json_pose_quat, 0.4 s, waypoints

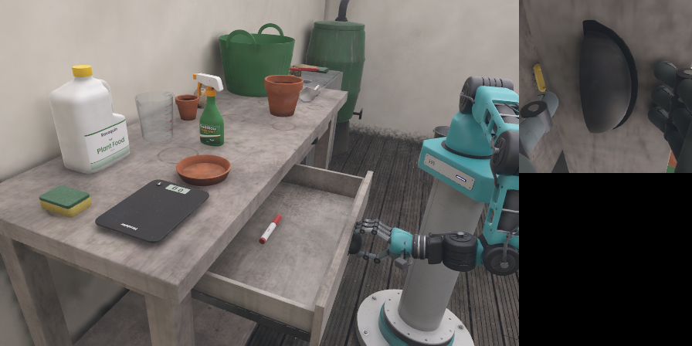R 516 152 769, 70 -69 -20, 16 -13 98, 69, tips 0 -43 122, 19 41 123, 0 40 123, -19 39 123. Camera 1063 767 1361, -34 -82 -46, -93 36 3
{"arm": {"position": [0.516, 0.152, 0.769], "rotation": [0.584, 0.713, 0.306, 0.240], "gripper": 0.069, "thumb": [0.000, -0.043, 0.122], "index": [0.019, 0.041, 0.123], "middle": [0.000, 0.040, 0.123], "ring": [-0.019, 0.039, 0.123]}}

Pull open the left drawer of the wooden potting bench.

{"arm": {"position": [0.499, 0.169, 0.785], "rotation": [0.577, 0.711, 0.324, 0.236], "gripper": 0.092, "thumb": [0.000, -0.053, 0.122], "index": [0.019, 0.052, 0.123], "middle": [0.000, 0.053, 0.123], "ring": [-0.019, 0.054, 0.123]}}
